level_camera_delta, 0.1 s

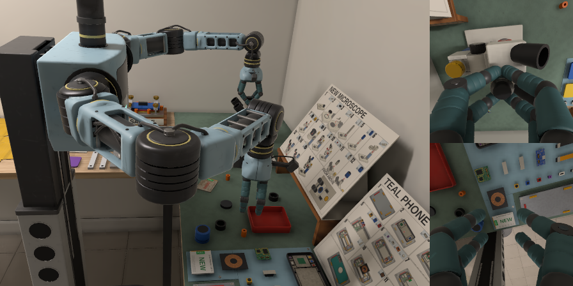R 124 508 695, -1 100 0, -13 0 -99, 38, tips 19 -27 131, 19 27 131, -19 27 131, -19 -27 131. L 165 468 1291, 4 100 -1, -100 4 -2, 0, tips 20 7 129, 19 -7 130, -19 -7 129, -19 8 130. Base. Camera 1530, 3 46 89, 100 -7 0

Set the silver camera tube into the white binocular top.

R500500500500500500499m500500500 L499501500500493500521t499513502i500487502m500487502r500512501 B500500500
